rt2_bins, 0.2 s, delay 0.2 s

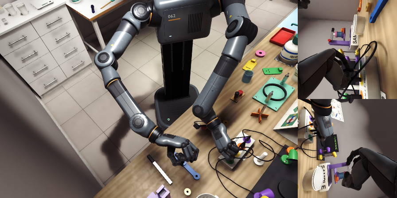R 778 -138 205, 79 22 -56, 7 89 46, 10, tips 17 28 107, 26 65 109, 6 44 75, -13 40 67. L 724 84 78, 42 69 -59, -90 27 -33, 0, tips 17 -33 108, 25 -55 109, 6 -45 63, -14 -43 57. Base. Camera 996 -217 911, -60 -2 -80, 11 99 -12

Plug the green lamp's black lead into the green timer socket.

0 128 128 128 128 128 128 229 128 128 128 128 128 128 128 128 128 128 128 128 128 128 124 128 128 128 255 128 128 128 128 128 128 128 128 128 128 128 128 128 128 128
